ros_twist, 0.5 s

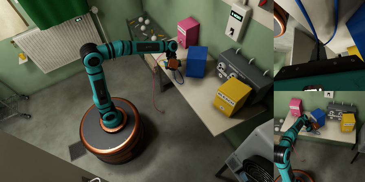R 646 18 850, -3 -63 -78, 100 -4 0, 4. Base. Camera 433 -787 1888, -6 59 -80, 97 -15 -19

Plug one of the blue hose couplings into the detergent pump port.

twist: {linear: {x: 0.016, y: -0.009, z: -0.050}, angular: {x: 0.01, y: 0.01, z: -0.05}}
gripper: {position: 0.000}
cmd_vel: {linear: {x: 0.000, y: 0.000}, angular: {z: 0.000}}
